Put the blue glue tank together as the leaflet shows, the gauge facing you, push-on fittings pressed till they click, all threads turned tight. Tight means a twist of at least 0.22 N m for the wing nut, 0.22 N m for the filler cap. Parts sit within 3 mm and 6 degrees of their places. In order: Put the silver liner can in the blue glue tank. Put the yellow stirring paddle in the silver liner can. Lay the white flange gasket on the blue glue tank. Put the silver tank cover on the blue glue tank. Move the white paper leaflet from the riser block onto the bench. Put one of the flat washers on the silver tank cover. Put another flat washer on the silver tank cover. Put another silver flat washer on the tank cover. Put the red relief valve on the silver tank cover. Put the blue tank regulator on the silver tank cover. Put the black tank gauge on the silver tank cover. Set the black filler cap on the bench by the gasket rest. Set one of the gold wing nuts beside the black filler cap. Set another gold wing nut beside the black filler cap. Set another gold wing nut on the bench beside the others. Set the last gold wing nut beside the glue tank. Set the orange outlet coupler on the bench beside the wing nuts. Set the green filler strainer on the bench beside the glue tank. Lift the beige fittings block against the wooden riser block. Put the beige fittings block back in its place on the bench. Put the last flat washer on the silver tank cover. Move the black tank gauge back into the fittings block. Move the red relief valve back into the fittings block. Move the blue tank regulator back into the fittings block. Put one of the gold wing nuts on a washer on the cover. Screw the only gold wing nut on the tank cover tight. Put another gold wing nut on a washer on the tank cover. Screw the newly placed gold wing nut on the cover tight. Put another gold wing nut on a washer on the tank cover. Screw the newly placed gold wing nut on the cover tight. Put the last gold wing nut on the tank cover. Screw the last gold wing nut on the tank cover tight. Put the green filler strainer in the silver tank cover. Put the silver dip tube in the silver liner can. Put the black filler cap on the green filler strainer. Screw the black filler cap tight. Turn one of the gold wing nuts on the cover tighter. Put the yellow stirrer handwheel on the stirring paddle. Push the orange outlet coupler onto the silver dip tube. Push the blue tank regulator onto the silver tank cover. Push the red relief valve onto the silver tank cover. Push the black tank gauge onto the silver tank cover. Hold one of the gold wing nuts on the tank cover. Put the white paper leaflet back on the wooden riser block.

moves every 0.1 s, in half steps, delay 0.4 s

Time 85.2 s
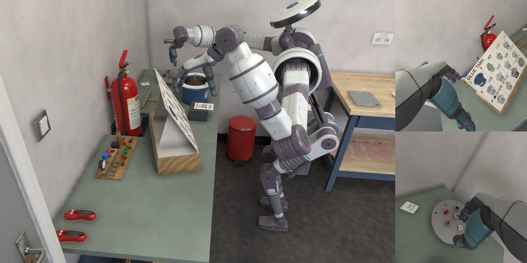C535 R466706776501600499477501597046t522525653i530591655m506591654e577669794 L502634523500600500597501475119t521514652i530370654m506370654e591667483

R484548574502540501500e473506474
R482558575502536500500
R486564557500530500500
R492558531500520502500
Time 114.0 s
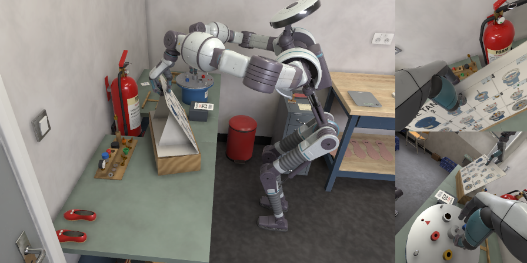C535 R504696720497600498482497402045t521525653i530590654m506591655e597673806 L467667585526596506594473520000t522455653i531437655m505436654e561609504

L553484513495500522500
L546484511496500517500
L529472507497500511500
L511460501
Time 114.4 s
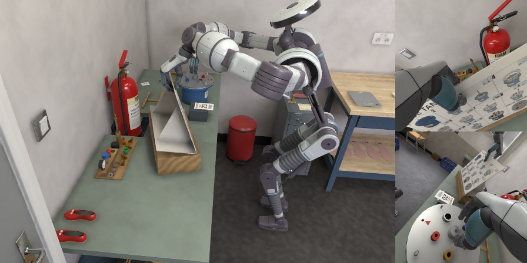C535 R504696720497600497482497402045t521525653i530590654m506591655e597673806 L476662587511599502597489521000t522455653i531438655m505436654e568612498

L500446494
L500442484
L505440455e520524482
L508446428
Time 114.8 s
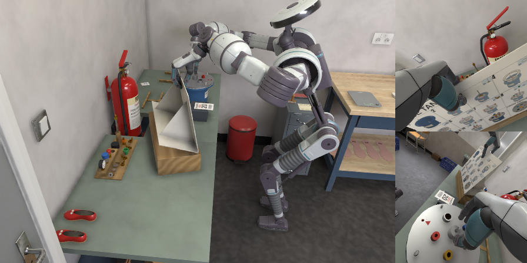C535 R504696720497600498482497402045t521525653i530590654m506591655e597673806 L486658589495600499598505522000t522455653i531438655m505436654e573615495

L507454407
L508462401
L508468401
L508472403
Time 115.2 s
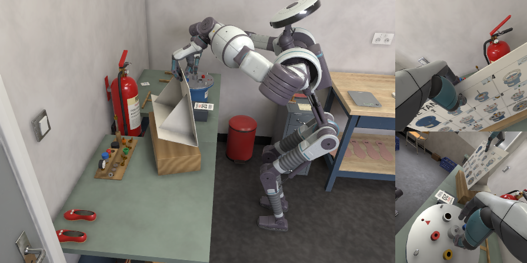C535 R504696721497600497482497402045t521525653i530590654m506591655e597673806 L486647585495600498598506521000t522455653i531438655m505436654e575615494

L506476401
L505478400
L507480397
L507482397
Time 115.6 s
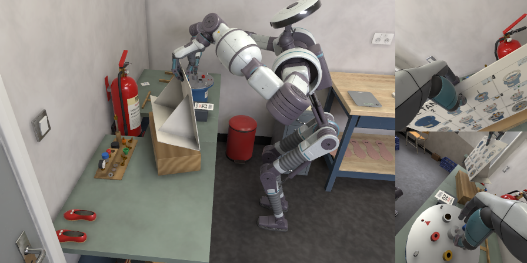C535 R504696720497600498482497402045t521525653i530590654m506591655e597673806 L488639566495600499598505521000t522455653i531438655m505436654e582630487

L505484398
L505486398
L505488398
L505492398e510540499
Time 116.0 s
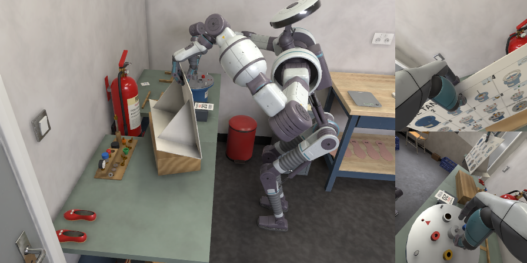C535 R504696720497600497482497402045t521525653i530590654m506591655e597673806 L489634545495600499598505521000t522455653i531438655m505436654e586646484

L502496396e512534499
L502500396
L502506396498498500500
L503512398
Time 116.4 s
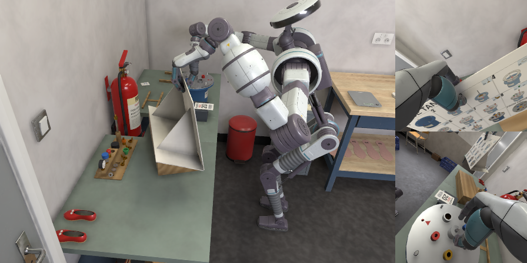C535 R504696720497600497482497402045t521525653i530590654m506591655e597673806 L491632524495600499598505521000t522455653i531438655m505436654e588657483

L501524401498498500500
L502532402498496500500
L502546411
L500558419
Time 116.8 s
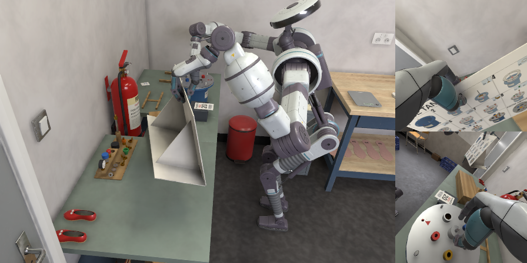C535 R504696720497600498482497402045t521525653i530590654m506591655e597673806 L491632503495600500598505521000t522455653i531438655m505436654e590665483

L499574430498498499500
L500582442e523560510
L499590457498498500500e526566514
L500594469e527568516
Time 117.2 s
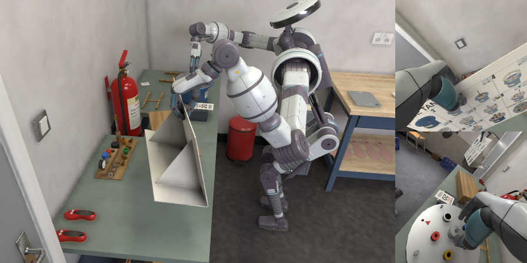C535 R504696720497600498482497402045t521525653i530590654m506591655e597673806 L492639483495600500597505523000t522455653i531437655m505436654e592673484

L499594482498498500500
L499588490
L501568496
L501546498
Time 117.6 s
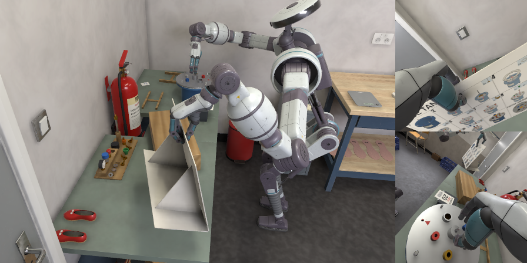C535 R504696720497600498482497402045t521525653i530590654m506591655e597673806 L491655471495600499597505524000t522455653i531438655m505436654e595686487

L500520500
hold
hold
hold
